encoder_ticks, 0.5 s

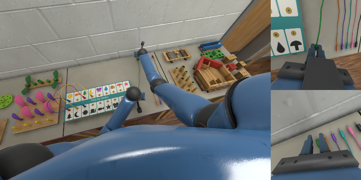R joints -3 39 49 -4 -45 -165, 808 -187 62, 70 -1 -72, -13 -98 -11, 23. L joints -49 4 118 -2 -103 37, 361 -98 92, 24 -22 -95, -22 -96 17, 11. Torso joints 603. Base. Camera 92 -13 769, 45 -9 -89, -20 -98 0
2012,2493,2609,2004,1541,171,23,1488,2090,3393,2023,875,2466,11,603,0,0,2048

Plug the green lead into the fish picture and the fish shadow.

1993,2395,2658,1882,1750,203,23,1460,2011,3473,1873,1009,2336,0,603,0,0,2048
